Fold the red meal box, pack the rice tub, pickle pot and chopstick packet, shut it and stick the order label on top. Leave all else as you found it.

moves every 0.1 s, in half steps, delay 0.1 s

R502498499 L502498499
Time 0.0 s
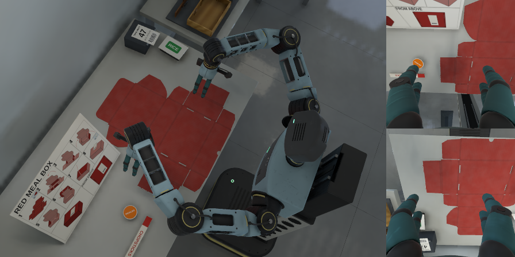C567 R550839444500600500456500410112t519434631i519566631m481566631r481434631e621796468 L486839361500600500544500590112t519566631i519434631m481434631r481566631e526796297

E493504
E477513
E464520
E466519
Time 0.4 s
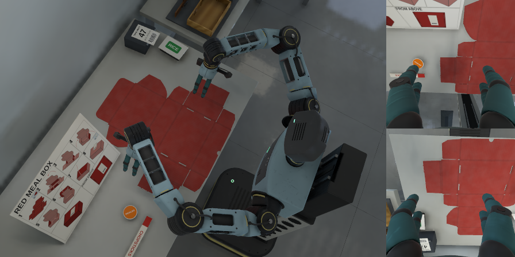C567 R550839444500600500456500410112t519434631i519566631m481566631r481434631e621796468 L486839361500600500543500590112t519566631i519434631m481434631r481566631e527796297

hold
hold
hold
hold
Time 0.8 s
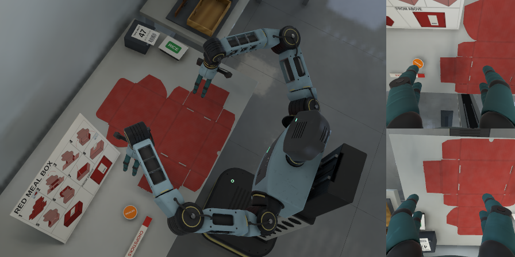C567 R550839444500600500456500410112t519434631i519566631m481566631r481434631e621796468 L486839361500600500544500590112t519566631i519434631m481434631r481566631e527796297

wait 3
R502496499 L503496496
R502486499e497486499 L503486496e499488503
R501470497e497470499 L502470499e499472503
R503452496e497454499 L502452499e500454504
R503438496e496446497 L502440499e501446506
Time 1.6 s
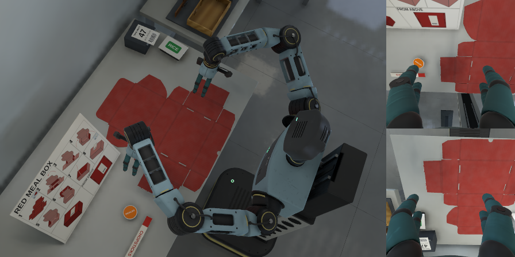C567 R549837444500600500456500410112t519434631i519566631m481566631r481434631e621794468 L486837361500600500544500590112t519566631i519434631m481434631r481566631e527794297

R504436498e496446497 L504436498e501446506
R502440499e496448497 L504440498e500448504
R502444499e497448499 L502444499e500450504
R502446499e497448499 L502446499e500448504
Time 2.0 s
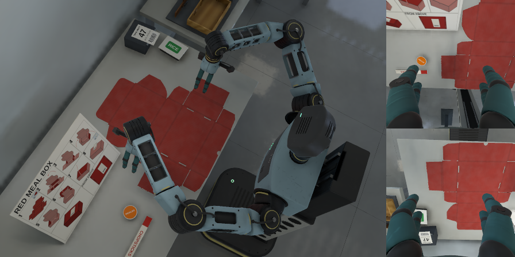C567 R550827443500600500456500410112t519434631i519566631m481566631r481434631e621786467 L486827361500600500544500590112t519566631i519434631m481434631r481566631e527785297

R502446499e497448499 L502446499e500448504
R502448499e497448499 L504448498e499448503
R502448499e497448499 L504448498e499450503
R502450499e497448499 L501448497e499450503
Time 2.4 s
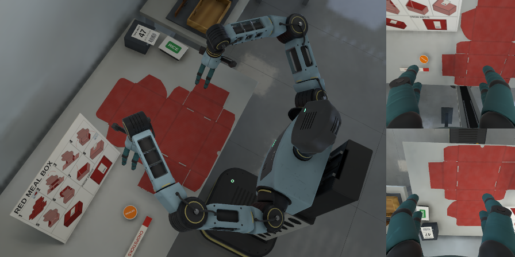C567 R550818444500600500456500410112t519434631i519566631m481566631r481434631e621777467 L486818361500600500544500590112t519566631i519434631m481434631r481566631e527776297

R502448499e497448499 L501448497e500450504
R504448498e497450499 L502448499e500450504
R504452498e498452501 L502454499e499452503
R504464498e498456501 L504464498e498458501
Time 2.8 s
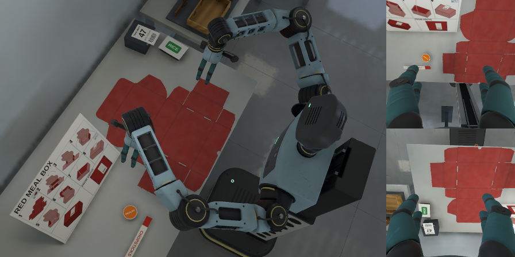C567 R549809444500600500456500410112t519434631i519566631m481566631r481434631e621768467 L486810361500600500543500590112t519566631i519434631m481434631r481566631e527768297

R502478499e496472502 L504478498e498472501
hold
hold
hold
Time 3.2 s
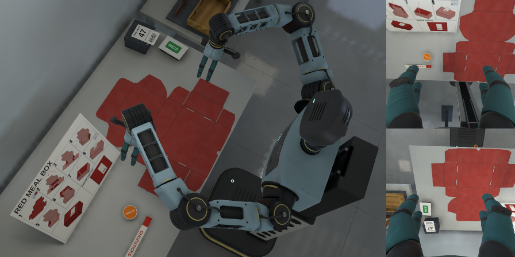C567 R550805444500600500456500410112t519434631i519566631m481566631r481434631e621763468 L486805361500600500544500590112t519566631i519434631m481434631r481566631e527762297

hold
hold
B503498495
B512491483
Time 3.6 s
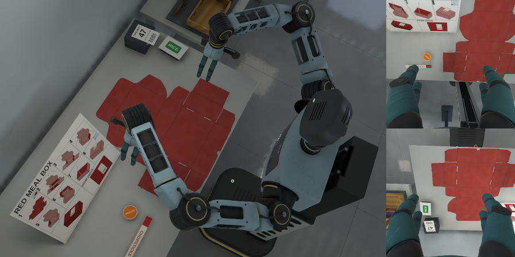C567 R550805444500600500456500410112t519434631i519566631m481566631r481434631e621763468 L486805361500600500544500590112t519566631i519434631m481434631r481566631e527762297

B521484471
L497502513 B524481468
B518486476
hold
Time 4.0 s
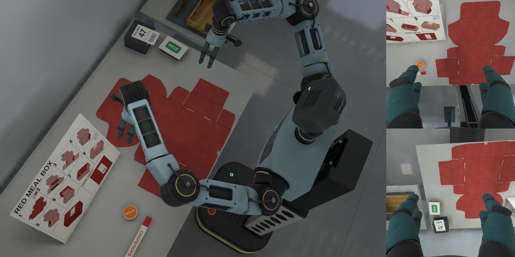C567 R553806463500600499449499414112t519434631i519566631m481566631r481434631e627763479 L482806386501600499551501586112t519566631i519434631m481434631r481566631e518762317

hold
hold
hold
hold
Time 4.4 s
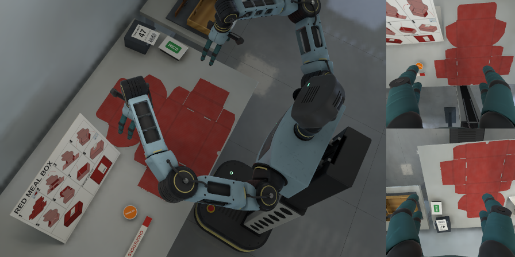C567 R554804459500600501449500414112t519434631i519566631m481566631r481434631e628762479 L483804382500600501551500586112t519566631i519434631m481434631r481566631e518762316

hold
hold
hold
hold
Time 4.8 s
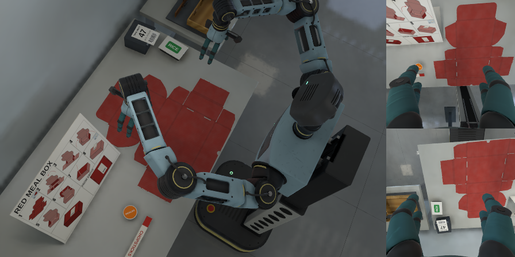C567 R553805462500600500449500414112t519434631i519566631m481566631r481434631e627763479 L482806385500600499551500586112t519566631i519434631m481434631r481566631e518762317

hold
hold
hold
hold
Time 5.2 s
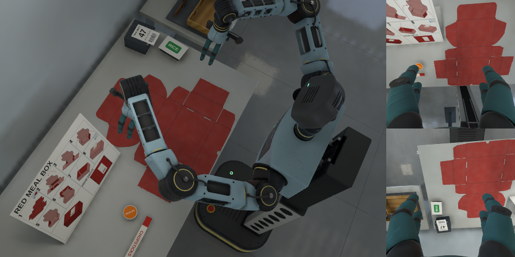C567 R554805461500600500449500414112t519434631i519566631m481566631r481434631e627763479 L483805384500600500551500586112t519566631i519434631m481434631r481566631e518762317

hold
L506502503504496500500
L511510515511490496500
L516522532520482491500
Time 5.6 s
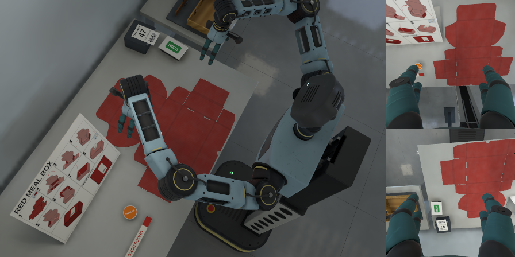C567 R554805461500600500449500414112t519434631i519566631m481566631r481434631e627763479 L483806385500600501550499586112t519566631i519434631m481434631r481566631e518762317

L525530550529470486500
L536536569538458478500e492526491
L547536586547444466500e492530486
L557532599554430453500e491536484
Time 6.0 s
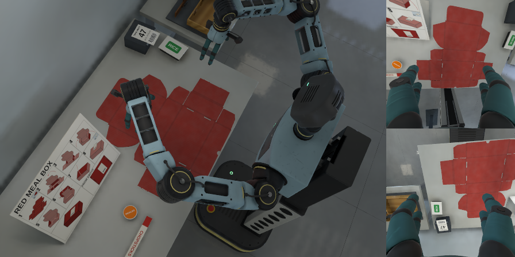C567 R554805461500600500449500414112t519434631i519566631m481566631r481434631e627763479 L487811394508598518533480592112t519566631i519434631m481434631r481566631e516765316

L564524606558416436500e490544478
L564510611560404419500e491548473
L559492609559392399500
L548474602558384376500
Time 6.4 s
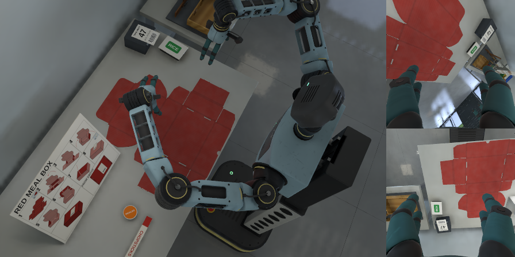C567 R554805461500600500449500414112t519434631i519566631m481566631r481434631e627762479 L498814413523580555476450583112t519566631i519434631m481434631r481566631e515771312

L527462586555378355500
L500456564551376334500
L468462537548374315500
L437478507549376301500
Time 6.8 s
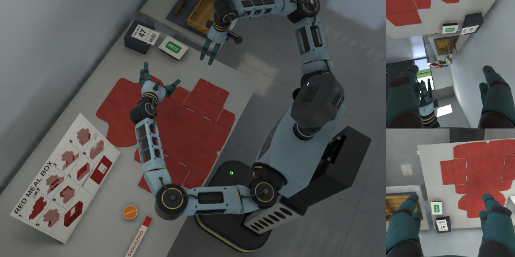C567 R554805461500600500449500414112t519434631i519566631m481566631r481434631e627762479 L501807429517532593402501518112t519566631i519434631m481434631r481566631e514783304

L412508472551376293500
L397546437554376291500e517568449
L396588401558374293500e520560447
L409620370562368300500e522552450
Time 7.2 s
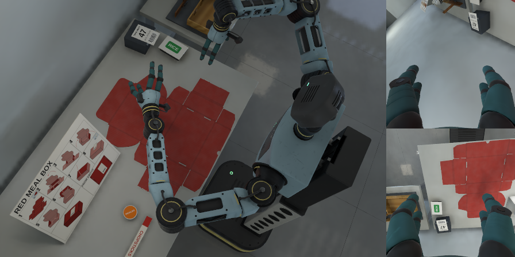C567 R554805461500600500449500414112t519434631i519566631m481566631r481434631e627762479 L487809425476512596456587478112t519566631i519434631m481434631r481566631e516790298

L423652360559360311500e517546469
L444670375547362327500e506540503
L475676401531370343500e497538532
L511670424517380358500e492534551
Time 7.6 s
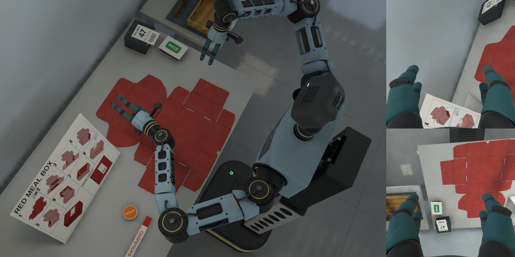C567 R554805461500600500449500414112t519434631i519566631m481566631r481434631e627763479 L472837402434544560568570523112t519566631i519434631m481434631r481566631e518799294

L552656438504392371500e492532558
L584634446495404383500e494528557
L607608454488414396500e495524551
L616582461482426409500e497522550
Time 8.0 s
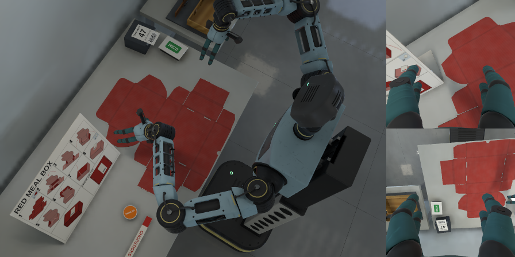C567 R553805461500600500449500414112t519434631i519566631m481566631r481434631e627762479 L480860392451582530575522563112t519566631i519434631m481434631r481566631e518803300

L614558469479440420500e498520545
L606538475479452431500e500516539
L590522480480462445500
L570512485483474459500
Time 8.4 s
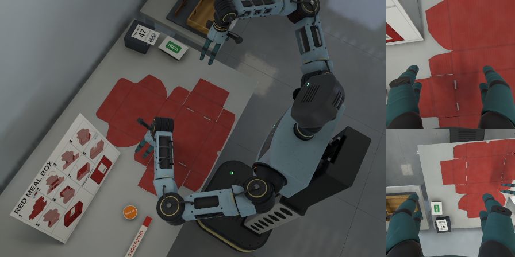C567 R554805461500600500449500414112t519434631i519566631m481566631r481434631e627762479 L500870386488599506552501586112t519566631i519434631m481434631r481566631e518807307

L548506491488484472500
hold
L512500497498496492500
hold
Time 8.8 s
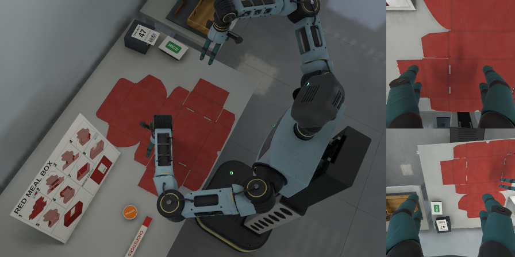C567 R554805461500600500449500414112t519434631i519566631m481566631r481434631e627762479 L506871385499600501546500589112t519566631i519434631m481434631r481566631e518808309

hold
hold
L502498499
hold
L503496498
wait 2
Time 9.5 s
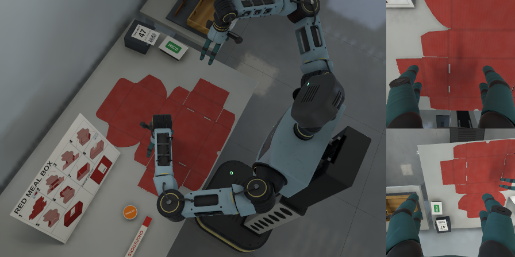C567 R554805461500600500449500414112t519434631i519566631m481566631r481434631e627762479 L506871385500600500545500589112t519566631i519434631m481434631r481566631e518808309

hold
hold
R500502493498498501500
R495510480492494502500
R488524459482490506500
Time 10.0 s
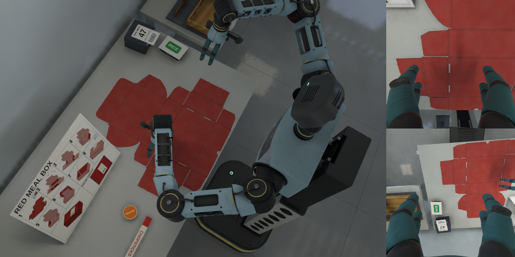C567 R553805461500600499449499414112t519434631i519566631m481566631r481434631e627762479 L506871385500600500545500589112t519566631i519434631m481434631r481566631e518808309

R480538430470484508500e489516502
R472550400457478513500e485522502
R469558367443476517500e483528503
R468558341430476522500e480538505
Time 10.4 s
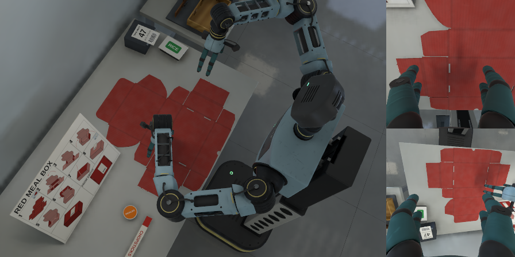C567 R549812448496598482458482411112t519434631i519566631m481566631r481434631e626765479 L506871385500600500545500589112t519566631i519434631m481434631r481566631e518808309

R469550319416482526500e480544505
R467536308408492528500e477554504
R466520309400508528500e480564505
R460506324399526526500e481570504
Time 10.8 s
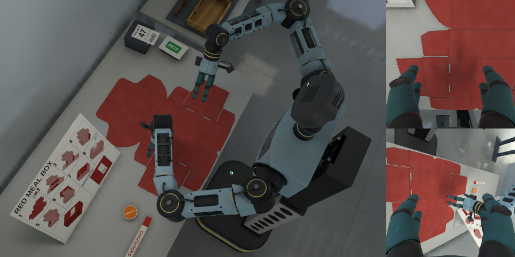C567 R543820418486578439472438426112t519434631i519566631m481566631r481434631e622771480 L506871384500600500545500589112t519566631i519434631m481434631r481566631e518808309

R455502350403544519500e489576504
R448512387413564509500e489578502
R446538427428580496500e492584498
R451572459446590478500e493584495
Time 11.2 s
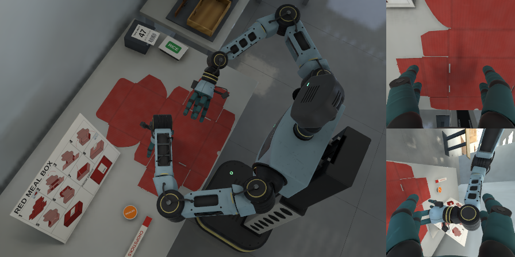C567 R532821392456532416467407482112t519434631i519566631m481566631r481434631e618785480 L506871384500600500545500589112t519566631i519434631m481434631r481566631e518808309

R468604472466592457500e478570485
R487624470484588440500
R513638467500580428500
R542644476514574425500
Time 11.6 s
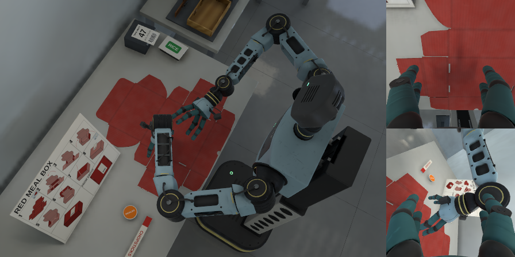C567 R527836388430533436446418516112t519434631i519566631m481566631r481434631e615793478 L506871385500600500545500589112t519566631i519434631m481434631r481566631e518808309

R569644492527566427500e420494449
R593634513538560434500e423486447
R606616531546552443500e430486448
R609594548551544452500e440488449
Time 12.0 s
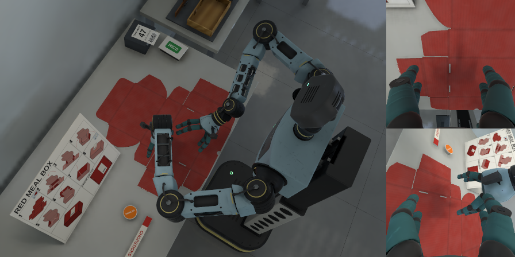C567 R537860388433567470426440532112t519434631i519566631m481566631r481434631e603794471 L506871384500600500545500589112t519566631i519434631m481434631r481566631e518808309

R604572555550538459500e450490453
R592550555548530467500e457490458
R577532550543522475500e465492463
R559518542536516482500e473494469
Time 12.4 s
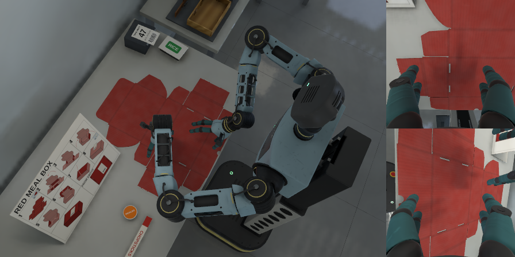C567 R554872397447585503421449533112t519434631i519566631m481566631r481434631e594793464 L506871384500600500545500589112t519566631i519434631m481434631r481566631e518808309

R540508530525510488500e483494482
R523502516515506494500e489494488
R511502507
hold
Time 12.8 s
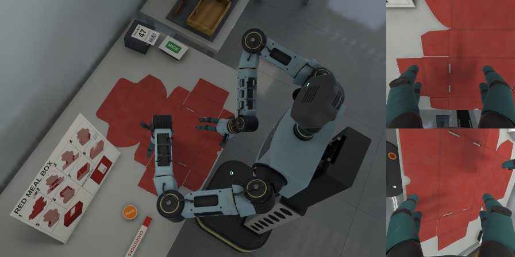C567 R561874402453587517419450531112t519434631i519566631m481566631r481434631e591792460 L506871384500600500545500589112t519566631i519434631m481434631r481566631e518808309

hold
hold
hold
hold
R503498501
R504498500
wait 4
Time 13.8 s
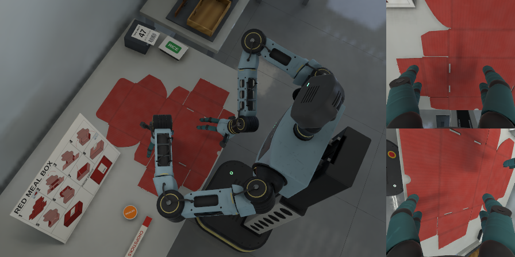C567 R561874402453587518419450531112t519434631i519566631m481566631r481434631e590792460 L506871384500600500545500589112t519566631i519434631m481434631r481566631e518808309

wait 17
R506504499t500509500i500491500m500491500r500509500 L519512517t500490500i500510500m500510500r500490500
R512512497t500512500i500488500m500488500r500512500 L537526532498500501500t500488500i500512500m500512500r500488500
R519516496t500511500i500489500m500489500r500511500 L549538545t500489500i500512500m500512500r500488500
R520518495t500511499i500489499m500489499r500511499 L554542550t500489500i500511500m500511500r500489500
R520518495t500503501i500496501m500496501r500504501 L554544550t500497501i500504501m500504501r500496501e510522550
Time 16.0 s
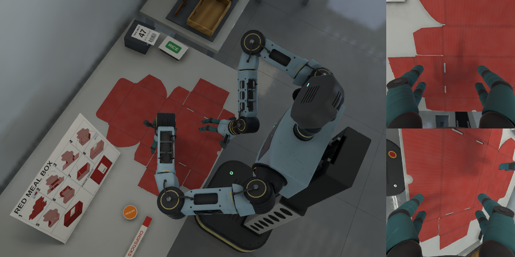C567 R562875401453587518419450531095t519445631i519556631m481556631r481444632e590793459 L511874388500600500545500589094t519555631i519444631m481444631r481556631e518811313

R520518495t500511501i500484501m500484501r500516501 L551546544t500488501i500518501m500518501r500482501
R519518493t500505500i500496500m500496500r500504500 L534552531t500497499i500503499m500503499r500497499
R519518493t500507497i500493497m500493497r500507497 L521558516t500498499m500501499
R519518493t500502499i500496499m500496499r500504499 L507552505t500497499i500505499m500505499r500495499
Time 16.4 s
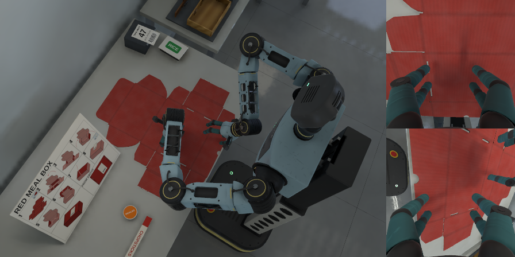C567 R565878400453587518419450531074t519455632i519545632m481545632r481455632e590796458 L518882396500600499545501589072t519545632i519456632m481457632r481544632e521814321

R522516494t500512499i500481498m500481498r500519498 L503542501t500501500i500498500m500498500r500502500
R521516492t500504493i500496492m500496492r500504492 L502534499
R523514491t500504499i500494499m500494499r500506499 L502530499i500496500r500504500
R523512491t500508498i500487497m500487497r500513497 L502528499
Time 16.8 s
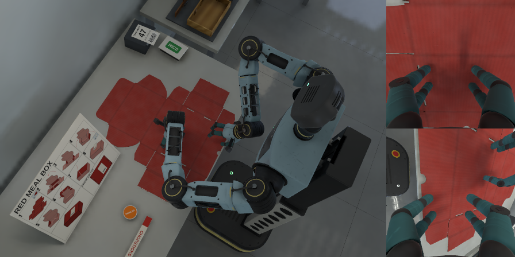C567 R569882399453587518419450531055t519463627i519534628m481534628r481466628e590800457 L519891396500600499545501589076t519546631i519454632m481454632r481546632e523818323

R524512490t500501493i500501491m500501491r500499491e498514492 L502526499
R524510490t500500491i500503491m500503491r500497491e496512489 L502520499
R523510491t500497491i500507492m500507492r500497489e496512489 L505520497t500501500
R520510491t500502494i500500494m500500494e496512489 L519520496
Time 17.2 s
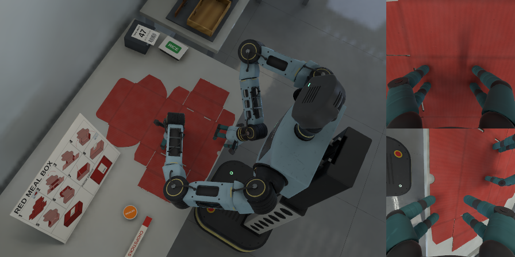C567 R572883398453586518419450531050t519466622i519532622m481532622r481468622e589802455 L519893397500600500545500589077t519546631i519453631m481453631r481546631e523819323

R520510491t500506494i500495494m500495494r500504494 L538520494m500500499
R522508490t500507495i500494494m500494494r500505495 L556520493t500502500r500502500
R525508488t500505495i500495495m500495495r500505495 L558518492m500501500
R525506488t500504496i500496496m500496496 L539518491t500502500i500501500r500502500
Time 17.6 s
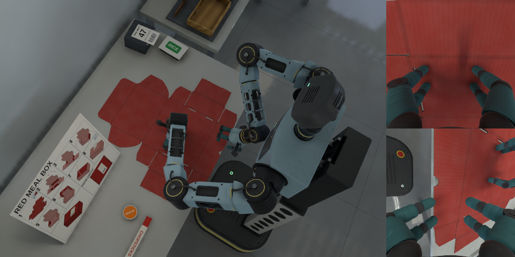C567 R575885396453587518419450531045t519470615i519531615m481531615r481470614e589804454 L523893397500600501545500589078t519546631i519452631m481452630r481546631e523820322

R524506490i500497497m500497497r500503497 L515518494t500502500r500502500
R522508490t500502498i500498497m500498497 L501518495m500501501
R522508490t500504499i500494498m500494498r500506498
R517510493t500508496i500489495m500489495r500511494 Lr500502501
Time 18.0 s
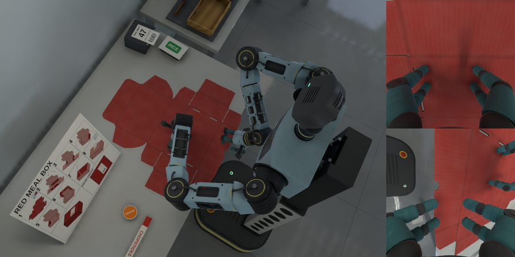C567 R580887394453587518419450531036t519474610i519526611m481526611r481474610e589808451 L527893396500600500545500589078t519547631i519453631m481453630r481547631e524820322

R510514494t500502499i500497499m500497499r500502499
R505518497t500498500i500502500m500502500r500497500 Lr500501501
R500522500r500494502 Lt499501500i500500501m500500501
R497524502i500504501m500504501
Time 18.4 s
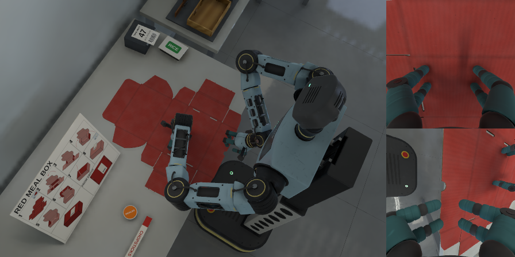C567 R582889393453587518419450531027t519478609i519521609m481521609r481479608e589810450 L527893396500600500545500589078t519548631i519453631m481453631r481548631e524820322

R495524503
hold
Li500499501
Lr500500501
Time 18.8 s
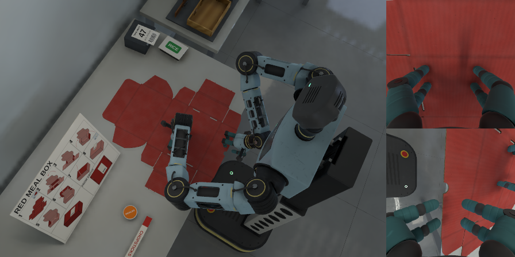C567 R581892393453587518419450531033t519475609i519525610m481525610r481475609e590812450 L527893396500600500545500589079t518548631i519453631m481453631r481548631e524820322

Lt500500501
hold
Lt501499500i500499500
Li500501500m500501500r500499500
Lt501496500i500507500m500507500r500493500
R497502499 Lt500491500i500513500m500514500r500486500
Lm500513500
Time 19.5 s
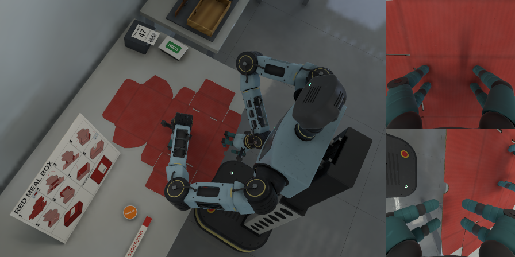C567 R581893393453587518419450531033t519475609i519525610m481525610r481475609e590812450 L527893396500600500545500589078t519548631i519453631m481453631r481547631e524820322

Lt500493500i500509500m500509500r500490500
R498500501 Lt500497501i500505501m500505501r500494501
Lt500499501i500502501m500502501r500497501
Lt500500501i500501501m500501501r500498501
Lt500501500m500500501r500499500
R499508503e511514507 L501520495i500499500m500499500r500501500
R500524507e525528515 L501524495t500502500e501502502
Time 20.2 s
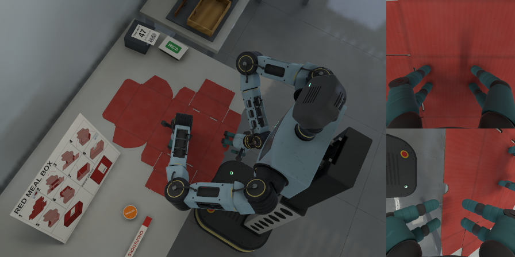C567 R581893393453587518419450531033t519475609i519525610m481525610r481475609e590812450 L527893396500600500545500589072t519544631i519456631m481456631r481545631e524820322

R497534511e532534519 Lm500498500
R496536509e530532515 Li500498500
R489528509e524524514
R482516508e520514514
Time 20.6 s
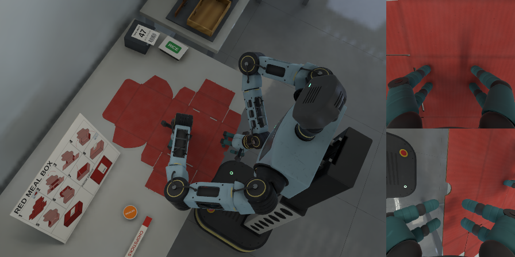C567 R580897395453587518419450531033t519475609i519525610m481525610r481475609e594816452 L527893396500600500545500589072t519544631i519456631m481456631r481545631e523820322

R480502509e517506518
R485486506e516500519
R491472508e520500523 Lr500501500
R492460509500502500500e520494526
